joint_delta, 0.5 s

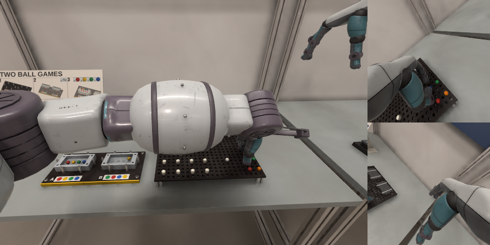R joints 41 90 32 94 90 -89 4, 602 -676 1138, 0 0 -100, 100 0 0, 119, tips 21 -14 152, 30 130 154, 6 130 155. L joints 128 -5 -92 99 54 -75 76, 581 -393 851, 1 -2 -100, -82 57 -2, 4, tips 24 -40 133, 27 -76 135, 9 -54 93. Torso joints 273. Base. Head -23 31. Camera 262 -35 1245, 79 -34 -52, -39 -92 0

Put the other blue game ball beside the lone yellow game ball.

Rt500500500 L488500491501486504505501t500500500i500500500m500500499 B500500500
